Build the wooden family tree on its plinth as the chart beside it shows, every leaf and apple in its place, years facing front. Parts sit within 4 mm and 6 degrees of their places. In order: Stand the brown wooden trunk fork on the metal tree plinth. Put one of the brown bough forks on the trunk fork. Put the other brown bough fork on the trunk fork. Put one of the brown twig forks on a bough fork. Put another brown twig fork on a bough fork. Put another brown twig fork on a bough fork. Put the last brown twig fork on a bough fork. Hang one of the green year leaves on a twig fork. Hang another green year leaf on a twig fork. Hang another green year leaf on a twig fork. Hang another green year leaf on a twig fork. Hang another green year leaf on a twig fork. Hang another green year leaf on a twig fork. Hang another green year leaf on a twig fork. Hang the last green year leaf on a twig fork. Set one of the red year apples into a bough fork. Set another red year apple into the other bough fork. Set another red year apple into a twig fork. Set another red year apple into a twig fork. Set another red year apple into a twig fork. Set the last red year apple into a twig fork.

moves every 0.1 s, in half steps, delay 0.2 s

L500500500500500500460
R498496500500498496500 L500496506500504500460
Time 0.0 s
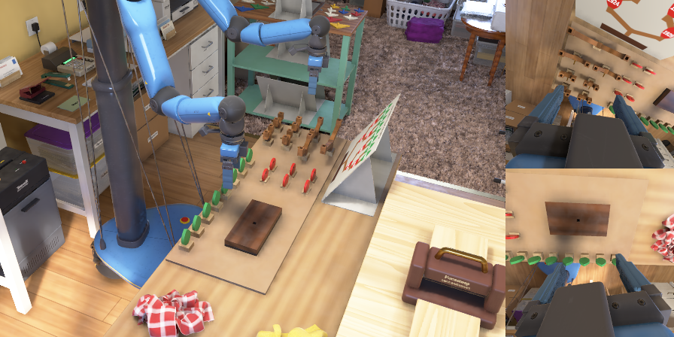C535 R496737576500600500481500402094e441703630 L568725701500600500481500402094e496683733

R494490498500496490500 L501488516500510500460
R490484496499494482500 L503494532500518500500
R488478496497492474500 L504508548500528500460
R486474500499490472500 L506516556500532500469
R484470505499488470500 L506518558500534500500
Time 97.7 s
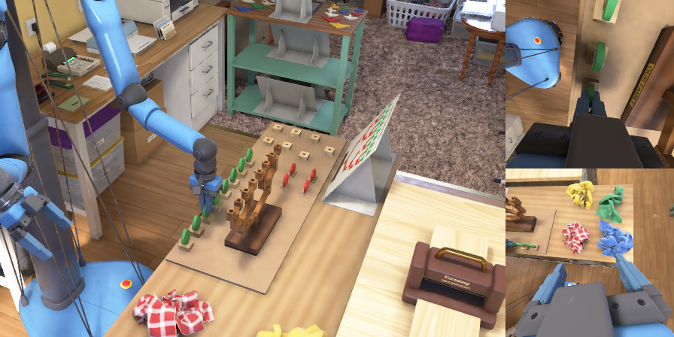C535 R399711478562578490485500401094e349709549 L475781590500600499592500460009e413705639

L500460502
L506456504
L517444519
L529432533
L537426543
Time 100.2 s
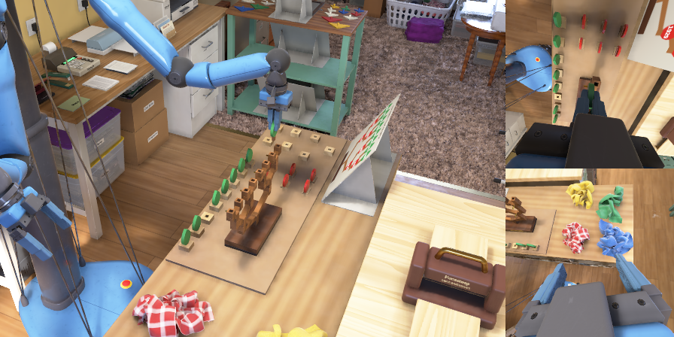C535 R399711478562578490485500401094e349709549 L529723623500600499592500460009e454682642

L508520498498500500500
L502518504496500502500
L502518508494500502500
R498498502 L504516510492500502500
L504518510492500504500
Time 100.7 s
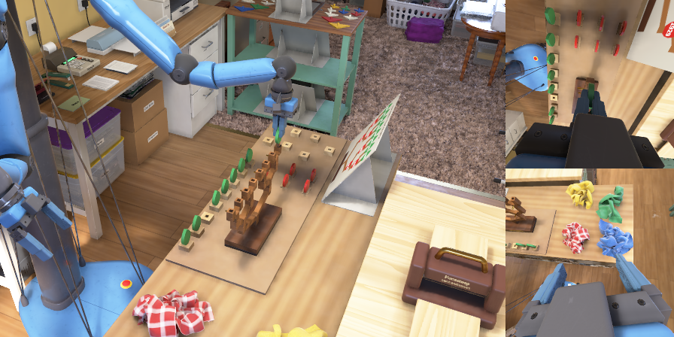C535 R399711478562578490485500401094e349709549 L533729623498600496592500460009e456680642

L504518510492500504500
L504518508492500502500
L502510506
L500502502
L500500500500500500500
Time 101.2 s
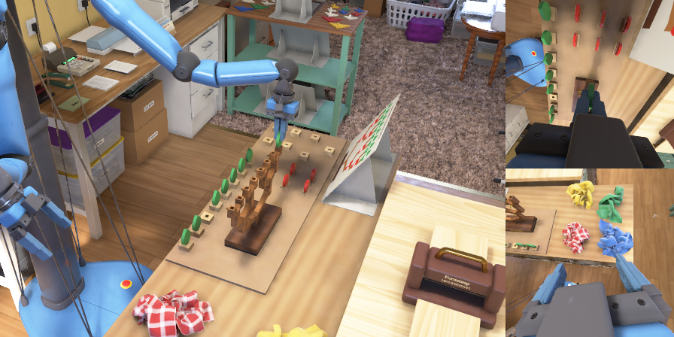C535 R399711478562578490485500401094e349709549 L533733625496599490592499460009e457680645

hold
hold
L500498500500500500523
hold
hold
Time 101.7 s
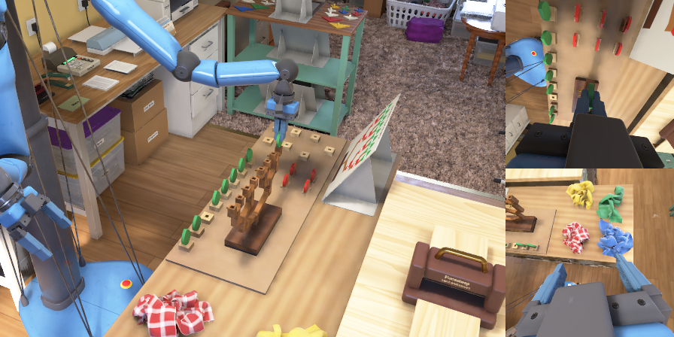C535 R399711478562578490485500401094e349709549 L534733625496599490592499460009e457680645

hold
hold
hold
L500496500
L500478502
L502456504
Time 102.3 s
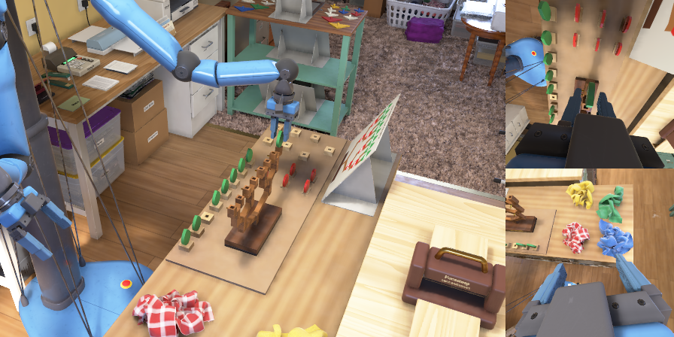C535 R399711478562578490485500401094e349709549 L533733625496599490592499460032e457680645

L500440508
L492438512
L467470521502500500500
L441512530
L431544532502500500500
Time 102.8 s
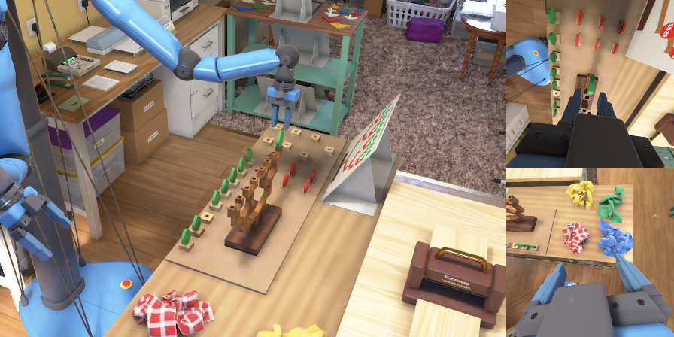C535 R399711478562578490485500401094e349709549 L532720627497599490592499460032e456681646

L429562530504500500500
L431570528
L433572528502500500500
L437574524504500500500
L441578518504500498500
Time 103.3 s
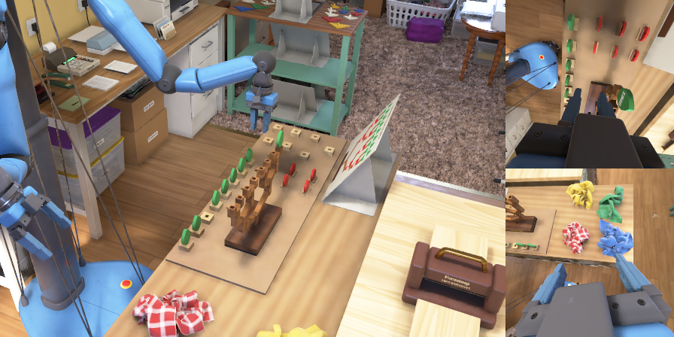C535 R399711478562578490485500401094e349709549 L513735636497600492592499460032e436697651

L448584512504500498500
L454588509506500498500
L464588501506500498500
L472584495504500498500
L484568493504500498500
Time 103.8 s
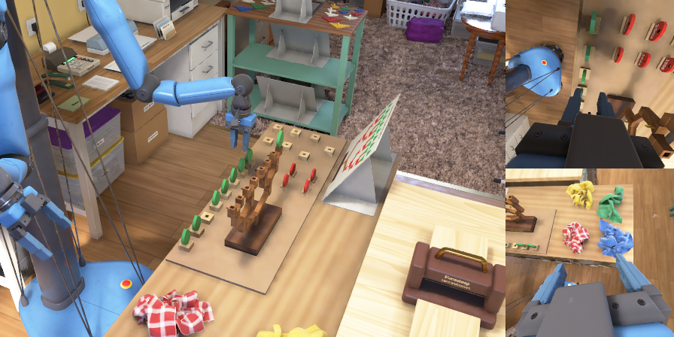C535 R399711478562578490485500401094e349709549 L499758640499600497592500460032e420705652

L492548494504500498500
L498524496
hold
L500498500
hold
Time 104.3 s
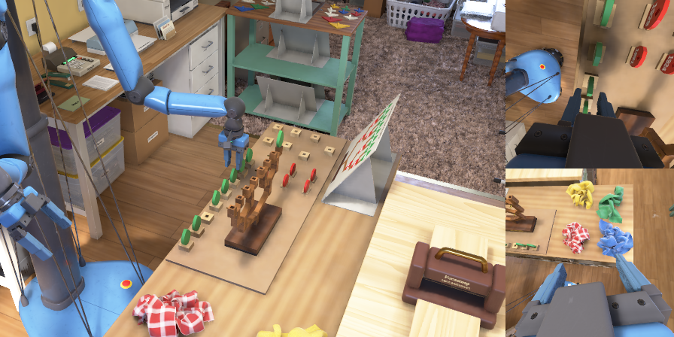C535 R399711478562578490485500401094e349709549 L496772638500600500592500460032e417706652

L500502500
L500520500
L500538502
L500542502
L502534500
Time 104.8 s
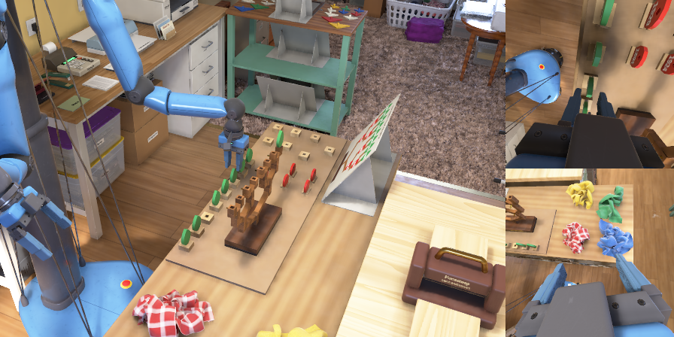C535 R399711478562578490485500401094e349709549 L495775638500600500592500460032e418706652

L500518500
hold
hold
L500498500500500500468
hold
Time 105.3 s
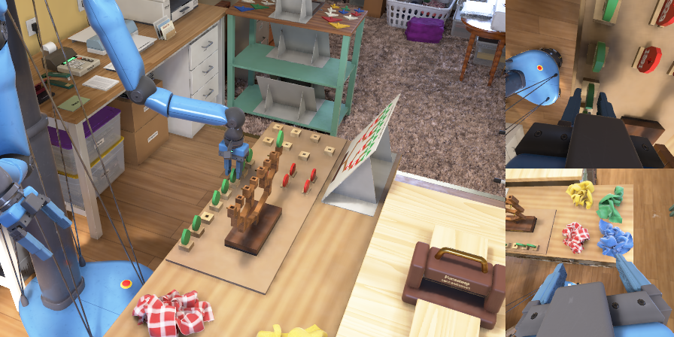C535 R399711478562578490485500401094e349709549 L496781639500600500592500460032e419705652

L500500500
hold
hold
hold
hold
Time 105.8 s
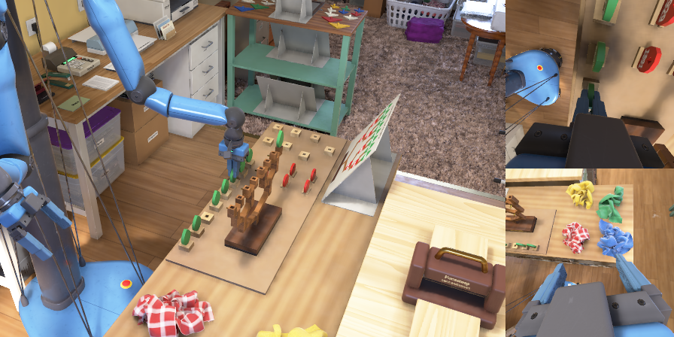C535 R399711478562578490485500401094e349709549 L496781638500600500592500460009e419705652

hold
L500484500
L500466500
L500456500
L502450500
L506436496
L514420490498500500500
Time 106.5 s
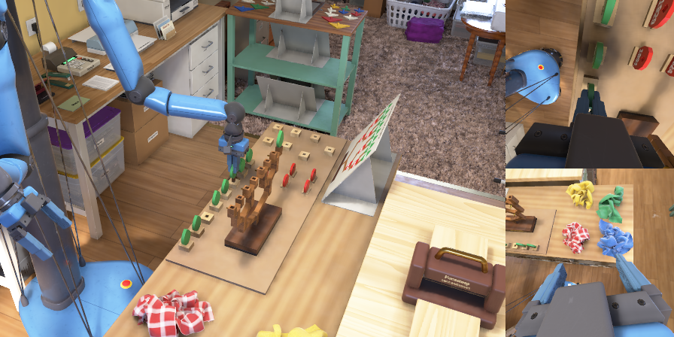C535 R399711478562578490485500401094e349709549 L496774638500600500592500460009e417706652

L527414481496500502500
L537412471496500504500
L547412465496500504500
L553416464496500502500
L555420460494500504500
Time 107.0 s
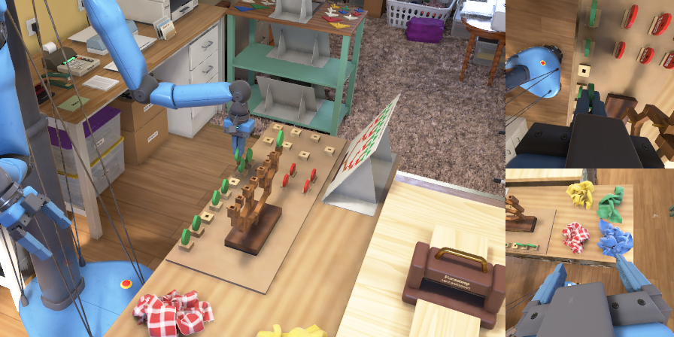C535 R399711478562578490485500401094e349709549 L502751633499600497592500460009e427702649

L559424456492500504500
L562430454492500502500
L559438456494500502500
L551452464494500502500
L537466473
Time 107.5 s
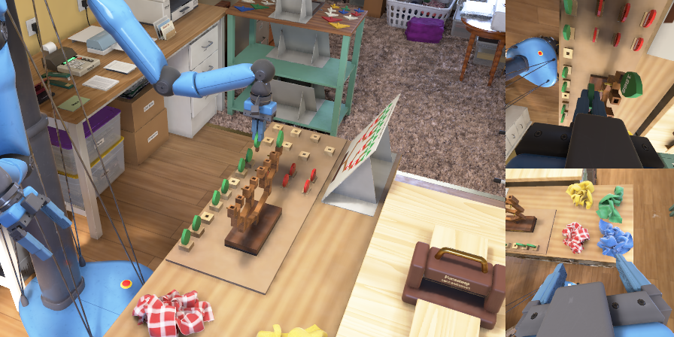C535 R399711478562578490485500401094e349709549 L519730621496600491592500460009e447689643

L518482487498500500500
hold
hold
hold
hold
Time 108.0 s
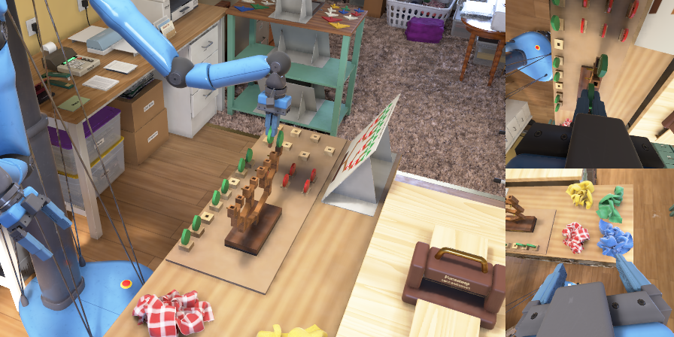C535 R399711478562578490485500401094e349709549 L526724617495599489592500460009e453684642

L512508494
L522516487
L516518489
L506518494
L500518496
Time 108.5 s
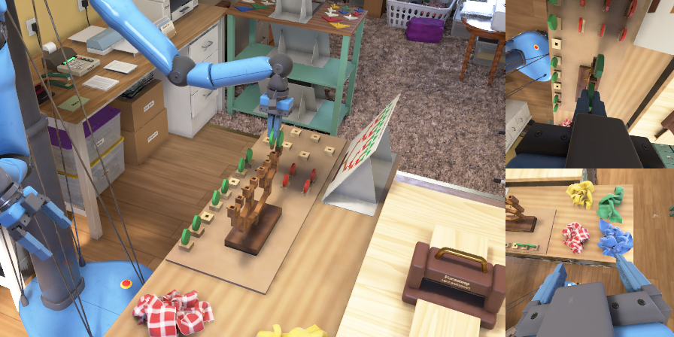C535 R399711478562578490485500401094e349709549 L528726615495599489592500460009e455681640

L498518498502500498500
L496518496504500498500
L496518494504500498500
L498512496504500498500
hold
